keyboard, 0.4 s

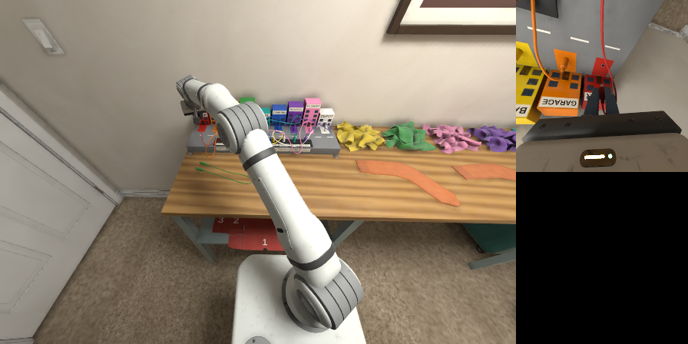R -287 460 750, -18 83 53, -95 0 -32, 11. Base. Camera 578, 0 76 65, 100 0 0

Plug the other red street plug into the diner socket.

> a5 f39 s5 i1 x10
